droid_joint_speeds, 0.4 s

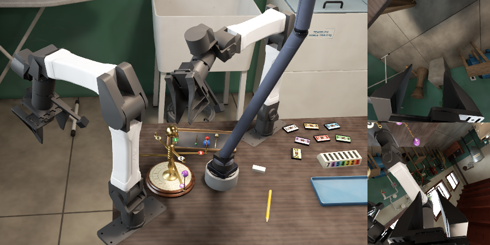R joints 84 -4 99 17 65 12, 28 148 285, -33 88 -34, -91 -21 35, 37. L joints -11 -2 97 67 88 0, 348 350 162, 31 3 -95, -17 99 -2, 75. Camera -591 815 946, 55 -59 -59, -71 -70 4

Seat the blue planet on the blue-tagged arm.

[-0.37, -0.20, 0.09, 0.72, -0.43, -0.75, 0.51, 0.00, 0.00, 0.00, 0.00, 0.00, 0.00, 0.00]
